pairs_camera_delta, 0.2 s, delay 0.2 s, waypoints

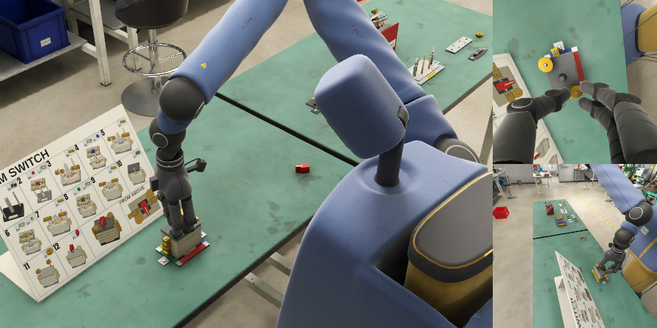R -164 138 1643, 0 79 62, 49 54 -69, 13, tips 0 -19 177, 15 17 178, -15 17 178. Base. Camera 1236, 0 -79 -62

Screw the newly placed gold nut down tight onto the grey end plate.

position x=-1 y=+0 z=-1 rotation rx=-0.4 ry=-36.0 rz=-27.8 grip=+1 thumb thumb_x=+0 thumb_y=+1 thumb_z=-1 index index_x=+0 index_y=-1 index_z=+0 middle middle_x=+0 middle_y=+0 middle_z=+0 | base forward=+0 left=+0 turn_left=+0.0
